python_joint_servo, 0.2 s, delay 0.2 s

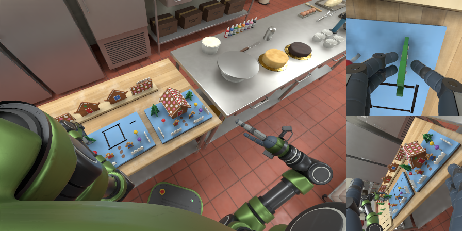R joints 38 -11 128 112 -101 92, 416 -191 1197, 57 74 -36, 22 -56 -80, 126, tips 0 -75 146, 12 74 147, -12 74 147. L joints 66 -2 107 13 -71 160, 270 587 917, -5 -7 -100, 70 71 -8, 20, tips 0 19 146, 12 -18 146, -12 -18 146. Torso joints 733. Base. Camera 97 18 1723, 50 13 -86, 26 -97 0
right.servo_j([0.666, -0.201, 2.242, 1.952, -1.768, 1.606])
right.gripper.move(0.126)
right.move_thumb(0.000, -0.075, 0.146)
right.move_index(0.012, 0.074, 0.147)
right.move_middle(-0.012, 0.074, 0.147)
left.servo_j([1.146, -0.041, 1.859, 0.224, -1.241, 2.788])
left.gripper.move(0.020)
left.move_thumb(0.000, 0.019, 0.146)
left.move_index(0.012, -0.018, 0.146)
left.move_middle(-0.012, -0.018, 0.146)
torso.move(0.733)
base.move(0.000, 0.000, 0.000)

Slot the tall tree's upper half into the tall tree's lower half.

left.servo_j([1.147, -0.035, 1.894, 0.221, -1.282, 2.797])
left.gripper.move(0.024)
left.move_thumb(0.000, 0.021, 0.146)
left.move_index(0.012, -0.020, 0.146)
left.move_middle(-0.012, -0.020, 0.146)
